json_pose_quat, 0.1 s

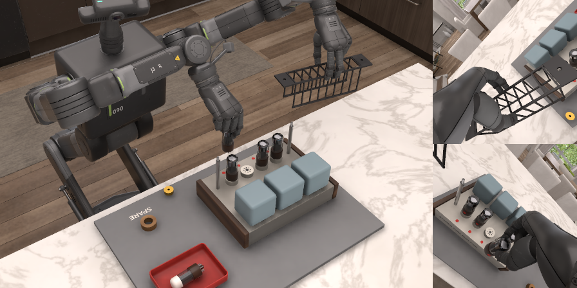R 477 65 182, 0 0 -100, 100 8 0, 11, tips 15 29 124, 16 65 125, 7 45 63, -10 43 56, -22 41 51. L 531 345 276, 0 0 -100, -95 30 0, 48, tips 15 -15 124, 24 -78 126, 7 -78 125, -10 -43 56, -22 -42 51. Base. Camera 1252 -612 1076, -57 47 -67, 64 77 -1
{"right": {"position": [0.477, 0.065, 0.182], "rotation": [0.001, -0.680, -0.733, 0.002], "gripper": 0.011, "thumb": [0.015, 0.029, 0.124], "index": [0.016, 0.065, 0.125], "middle": [0.007, 0.045, 0.063], "ring": [-0.010, 0.043, 0.056], "little": [-0.022, 0.041, 0.051]}, "left": {"position": [0.531, 0.345, 0.276], "rotation": [0.001, 0.590, -0.807, 0.000], "gripper": 0.048, "thumb": [0.015, -0.015, 0.124], "index": [0.024, -0.078, 0.126], "middle": [0.007, -0.078, 0.125], "ring": [-0.010, -0.043, 0.056], "little": [-0.022, -0.042, 0.051]}, "base": [0.000, 0.000, 0.000]}

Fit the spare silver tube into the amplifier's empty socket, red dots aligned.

{"right": {"position": [0.514, 0.081, 0.179], "rotation": [0.002, -0.679, -0.734, -0.001], "gripper": 0.000, "thumb": [0.020, 0.068, 0.104], "index": [0.023, 0.026, 0.105], "little": [-0.021, 0.041, 0.052]}, "left": {"position": [0.531, 0.345, 0.277], "gripper": 0.033, "thumb": [0.018, -0.045, 0.117], "index": [0.023, -0.062, 0.122], "middle": [0.006, -0.064, 0.122], "ring": [-0.010, -0.042, 0.056], "little": [-0.021, -0.042, 0.051]}}
